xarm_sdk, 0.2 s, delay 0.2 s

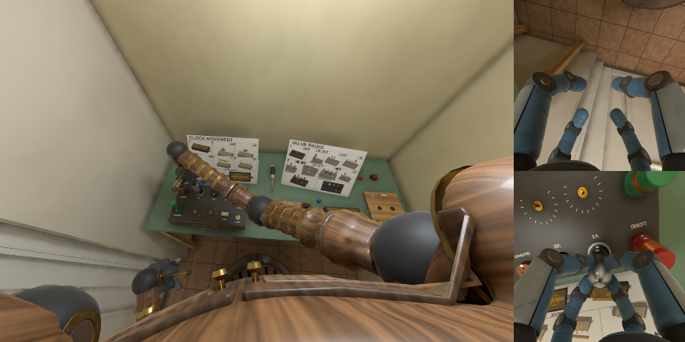R 595 227 165, -2 2 -100, 96 27 -1, 30, tips 0 -25 178, 25 0 178, 0 24 179, -23 0 178. L 213 391 35, 15 16 -98, -72 -66 -22, 59, tips 0 40 179, 39 0 179, 0 -39 179, -39 0 179. Base. Camera 99 -11 992, 53 -10 -84, -19 -98 0
right.set_servo_cartesian([595.3, 227.3, 165.4, -179.2, -1.6, 105.8])
right.set_gripper_position(129)
right.move_thumb(0.0, -25.4, 178.2)
right.move_index(24.6, -0.1, 177.9)
right.move_middle(0.2, 23.9, 178.9)
right.move_ring(-23.1, -0.2, 178.1)
left.set_servo_cartesian([212.6, 391.5, 34.9, -167.5, 0.9, -47.4])
left.set_gripper_position(259)
left.move_thumb(0.0, 39.8, 179.0)
left.move_index(39.3, 0.0, 178.7)
left.move_middle(0.0, -39.3, 179.0)
left.move_ring(-39.3, 0.0, 179.0)
base.move(0.0, 0.0, 0.0)

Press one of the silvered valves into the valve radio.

right.set_servo_cartesian([594.0, 226.2, 161.1, -179.0, -1.4, 105.8])
right.set_gripper_position(64)
right.move_thumb(0.0, -7.9, 169.1)
right.move_index(1.6, -0.1, 164.9)
right.move_middle(0.2, -1.9, 164.4)
right.move_ring(0.9, -0.2, 164.1)
left.set_servo_cartesian([213.5, 391.9, 34.5, -167.5, 0.9, -47.4])
left.set_gripper_position(260)
left.move_thumb(0.0, 39.9, 179.0)
left.move_index(39.7, 0.0, 179.2)
left.move_middle(0.0, -39.6, 179.1)
left.move_ring(-39.7, 0.0, 179.1)
